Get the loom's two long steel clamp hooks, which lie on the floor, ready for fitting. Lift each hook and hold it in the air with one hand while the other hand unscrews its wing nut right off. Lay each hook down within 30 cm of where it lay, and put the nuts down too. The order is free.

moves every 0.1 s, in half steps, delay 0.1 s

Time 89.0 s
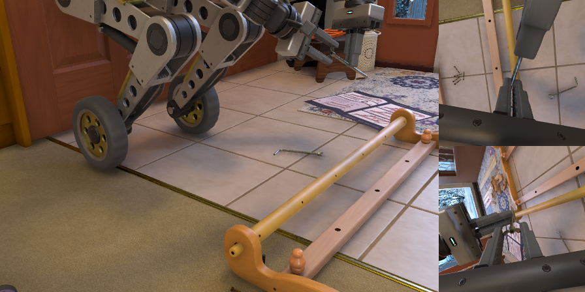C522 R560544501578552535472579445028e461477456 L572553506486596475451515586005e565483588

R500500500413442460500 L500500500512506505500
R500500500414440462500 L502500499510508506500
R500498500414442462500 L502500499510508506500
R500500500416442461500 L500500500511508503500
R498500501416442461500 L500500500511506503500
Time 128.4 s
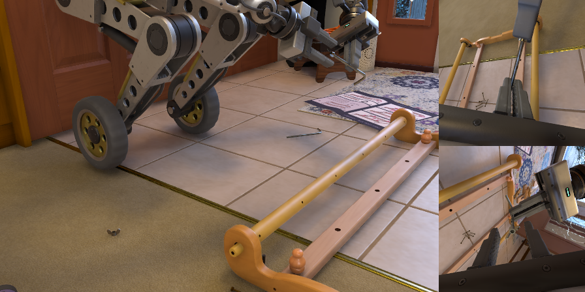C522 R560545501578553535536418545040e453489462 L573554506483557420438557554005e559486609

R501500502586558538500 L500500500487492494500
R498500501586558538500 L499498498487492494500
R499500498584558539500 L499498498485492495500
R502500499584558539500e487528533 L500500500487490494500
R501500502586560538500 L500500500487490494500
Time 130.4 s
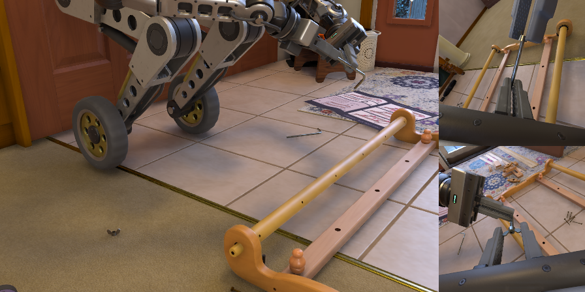C522 R560545501578552535550482415028e446501476 L573554506499541409438571532005e547496613

R500500500414442462500 L500500500510508506500
R500500500413442460500 L500500500512508505500
R500500500413440460500e518466462 L500500500512508505500
R500500500412440463500 L500500500512508505500
R500500500412442463500e524460466 L500500500510508506500
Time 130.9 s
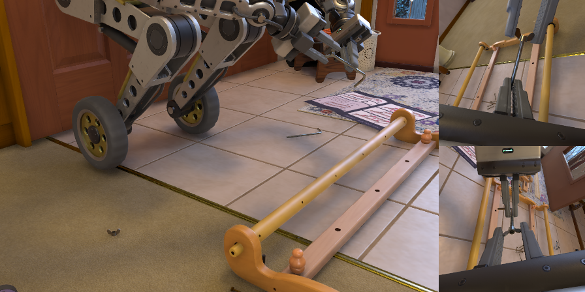C522 R560545500578552535557418492028e450493465 L573554506490550414437564544005e556490611

R500500500414442462500 L500500500512508505500
R500500500414442462500 L500500500512508505500
R500500500414442462500 L500500500512508505500
R500500500414442462500 L498500501511508507500
R500498500414440462500 L500500500511508507500
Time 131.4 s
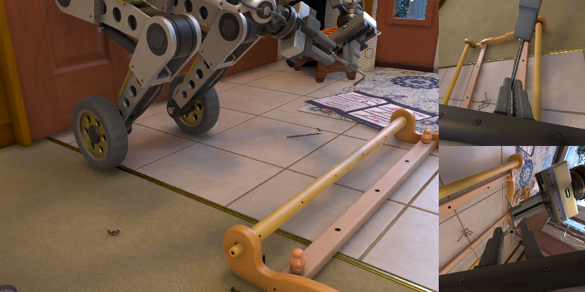C522 R560545500578552535508437577028e456483459 L573554506482559421438555556005e561485607

R500500500414442462500 L500500500510508506500
R500500500414442462500 L500498500512508505500
R498500501414442462500 L498500501512508505500
R500498500416442461500 L500498500510508506500
R498500501416442461500 L498500501510508506500
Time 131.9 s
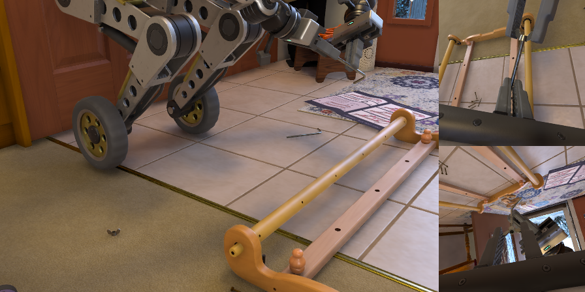C522 R560544500578552535450518585028e459480457 L573554506473566430440545566005e565482602

R500500500414442462500 L500500500512508505500
R500500500414442462500 L500500500512508505500
R500500500414442462500 L500500500510508506500
R500500500414442462500 L500500500512508505500
R500500500414442462500 L500500500512508505500
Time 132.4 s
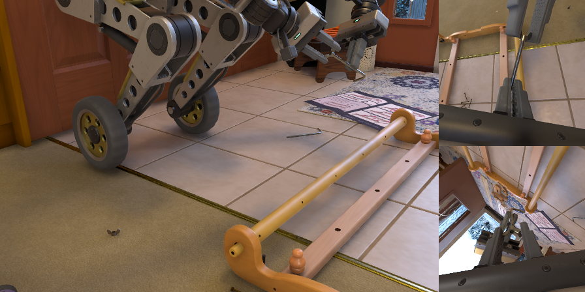C522 R560545501578552534442581508028e461478457 L572554506464571440443535575005e567480596

R500500500414442462500 L500500500512506505500
R500500500414440462500 L500500500512506505500
R500498500416440461500 L500500500510508506500
R500500500416442461500 L500500500512508505500
R500500500413442460500 L500500500512508505500
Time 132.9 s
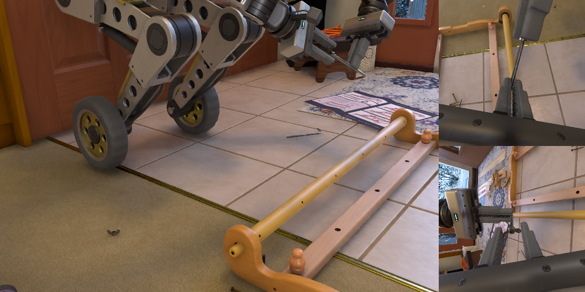C522 R560545500578552535498557418028e462475456 L572554506456576452448522582005e568478589

R500498500419446463500 L500498500509508504500
R500500500450466478500 L500500500506504503500
R500500500
R500500500499498498500 L500500500
hold
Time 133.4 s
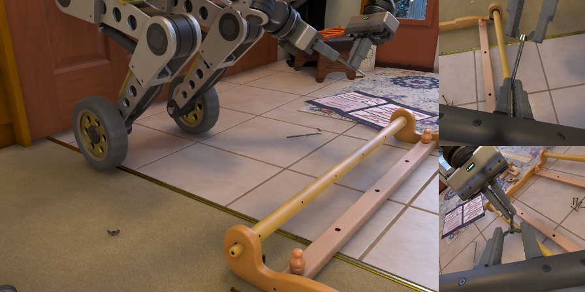C522 R560544500578552534529519406028e464474456 L573554506453577457450517585005e568478586

hold
R500500500501500502512
hold
hold
hold
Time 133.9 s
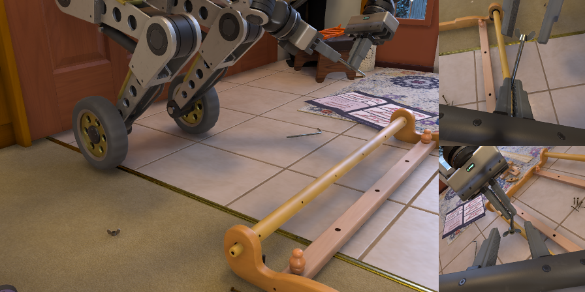C522 R560544500578552535529519406040e464474456 L572554506453577457450517585005e568478586

R500500500505504502500
R500500500537524516500 L500500500495496498500
R500500500569546532500 L500500500488494495500
R500500500584558538500 L500500500487492494500
R498500501586560538500 L500500500487490494500
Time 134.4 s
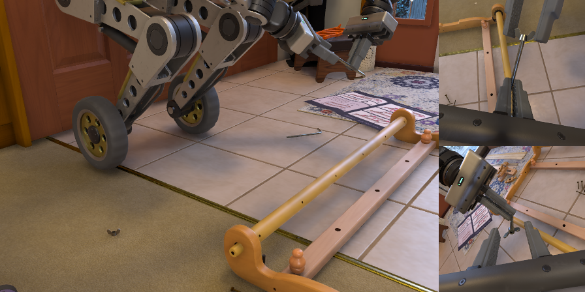C522 R560544500578552535502553415040e462476456 L573554506456576452448523582005e568478590

R500500500587558540500 L500500500487492494500
R500500500586558538500 L500500500488492495500e499500526
R500500500586558538500 L501498497486492496500
R500500500585558541500 L500500500485492495500
R502500499584558539500 L500500500487490494500
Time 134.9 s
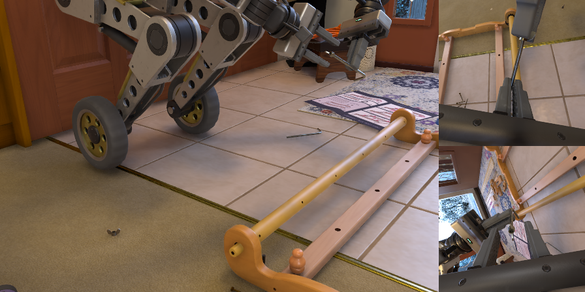C522 R559544500578552535447584493040e461478457 L573554506464571440443535575005e567480598

R500500500586558538500 L500498500487490494500
R498500501586558538500 L500498500488492495500
R500500500586558538500 L501500502488492495500
R500500500586558538500 L500500500487492494500
R499500498587558540500 L499500498487492494500
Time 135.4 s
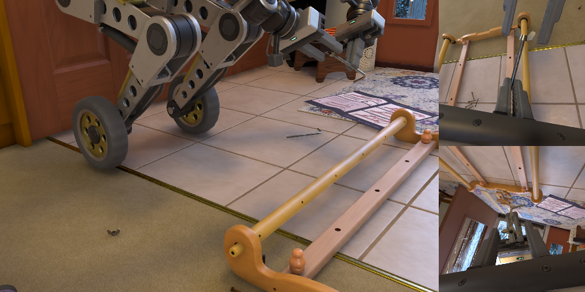C522 R560544501578552535445531577040e459480457 L573554506474565429440546565005e564482604

R500500500587556540500 L499500498486492496500
R500502500584556539500 L500500500486492496500
R501500502584558539500 L500500500487492494500
R500500500586558538500 L500498500487490494500
R500500500586558538500 L500500500487490494500
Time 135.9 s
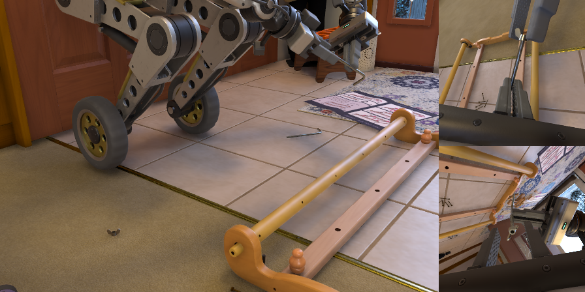C522 R560544501578552535498447585040e456483459 L573554506483557420438557554005e560486609

R500500500586558538500 L500500500487492494500
R498500501586558538500e475536525 L499500498487492494500
R500500500585558541500 L500500500487492494500
R500500500585558541500 L500500500488492495500
R500500500586558538500 L500500500488492495500
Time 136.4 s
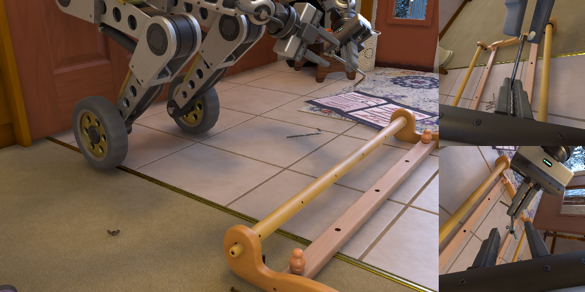C522 R560544501577553535557418498040e450493466 L573554506493547412437567540005e552492612

R500500500586558538500 L499498498485490495500
R500500500580554535500 L500500500487490494500
R500500500550534522500e494516517
hold
R502500499503502501500
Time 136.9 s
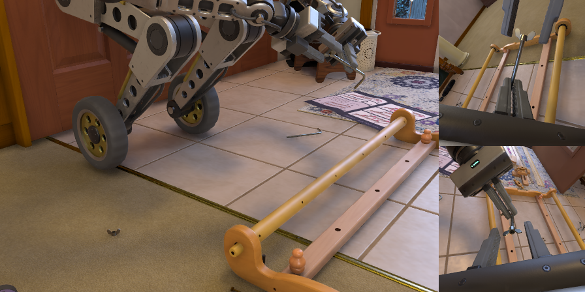C522 R559544500578552535561451438040e447499473 L573554506500540408438572531005e545497613

R500500500500500500486
hold
hold
hold
R500500500494496497497
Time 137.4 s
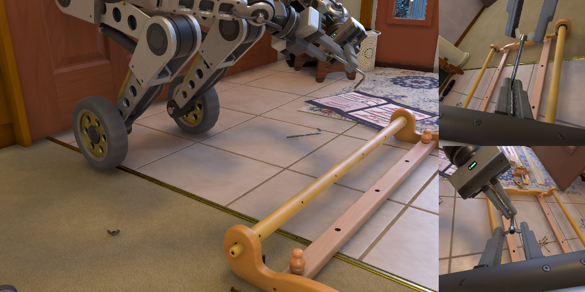C522 R559544500578552535561451438028e447499473 L573554506500540408438572531005e545497613

R500500500463476484500 L500500500504504502500
R500500500431454468500 L500500500509506504500
R500500500416444461500e516468463 L500500500510508506500
R500500500414442462500 L500500500510508506500
R500498500414442462500 L500500500510506506500
